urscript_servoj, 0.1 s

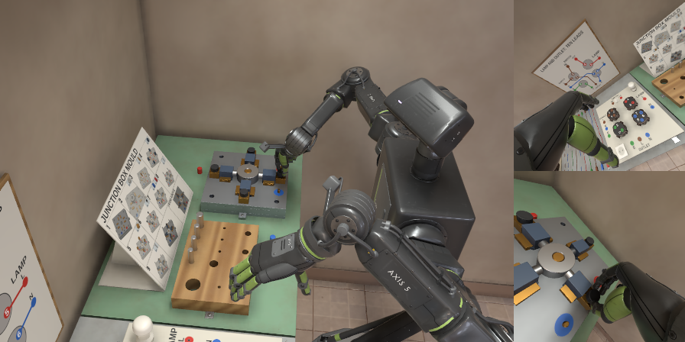R joints 101 76 -120 131 -128 99 -49, 349 -397 94, 0 0 -100, 28 -96 0, 18, tips 13 30 123, 24 64 125, 6 61 123, -10 40 63, -21 39 57. L joints 13 114 30 103 112 -88 24, 351 390 471, 0 0 -100, -100 0 0, 96, tips 15 12 123, 21 -106 124, 4 -106 125, -13 -107 122, -28 -104 102. Torso joints 426. Base. Camera 350 936 1173, 5 -77 -63, -100 -9 3
servoj([1.7635, 1.3321, -2.0860, 2.2918, -2.2407, 1.7228, -0.8513]) # right
rq_move(207) # right
set_thumb([0.013, 0.030, 0.123]) # right
set_index([0.024, 0.064, 0.125]) # right
set_middle([0.006, 0.061, 0.123]) # right
set_ring([-0.010, 0.040, 0.063]) # right
set_little([-0.021, 0.039, 0.057]) # right
servoj([0.2256, 1.9847, 0.5156, 1.8041, 1.9505, -1.5419, 0.4179]) # left
rq_move(0) # left
set_thumb([0.015, 0.012, 0.123]) # left
set_index([0.021, -0.106, 0.124]) # left
set_middle([0.004, -0.106, 0.125]) # left
set_ring([-0.013, -0.107, 0.122]) # left
set_little([-0.028, -0.104, 0.102]) # left
set_torso([0.426])
set_base([0.000, 0.000, 0.0000])

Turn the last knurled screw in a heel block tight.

servoj([1.7644, 1.1909, -2.0650, 2.1292, -1.9575, 1.8506, -0.4616]) # right
rq_move(249) # right
set_thumb([0.019, 0.058, 0.112]) # right
set_index([0.022, 0.049, 0.120]) # right
set_middle([0.006, 0.050, 0.119]) # right
set_ring([-0.010, 0.040, 0.060]) # right
set_little([-0.020, 0.039, 0.055]) # right
servoj([0.2220, 1.9905, 0.5185, 1.7984, 1.9555, -1.5415, 0.4159]) # left
set_torso([0.425])
set_base([0.000, 0.000, -0.0001])
